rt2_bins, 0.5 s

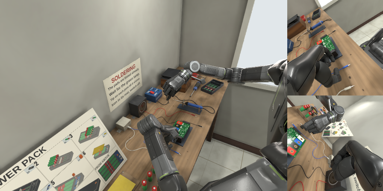R 528 -63 955, 38 34 -86, 2 93 37, 0, tips 25 43 80, 17 46 124, 6 44 75, -10 40 66, -22 39 60. L 402 129 842, -22 2 -98, 7 100 0, 10, tips 18 -29 106, 18 -65 107, 6 -43 74, -10 -40 66, -22 -38 60. Base. Camera 200 607 1487, 49 -67 -56, -83 -55 -7

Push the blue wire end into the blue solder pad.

0 127 128 129 128 128 128 255 128 128 128 128 128 128 128 128 128 128 128 128 128 128 128 128 128 127 128 128 128 228 128 128 128 128 128 128 128 128 128 128 128 128 128 128 128 128 128 128
